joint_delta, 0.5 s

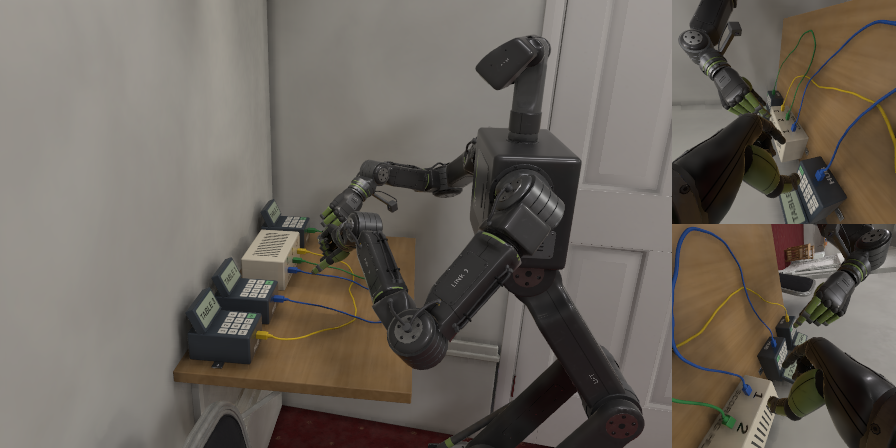R joints 23 56 -28 124 66 -51 -62, 469 -185 152, 70 1 -71, -1 100 0, 31, tips 15 15 125, 15 79 126, 6 43 75, -10 40 66, -21 39 60. L joints 41 29 -53 120 43 -60 -45, 459 -14 148, 69 -11 -71, 15 99 -1, 32, tips 15 -14 124, 15 -79 125, 6 -44 74, -10 -40 66, -21 -39 59. Torso joints 435. Base. Camera 297 1283 757, 9 -93 -36, -99 -10 1

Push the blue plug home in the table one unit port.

done
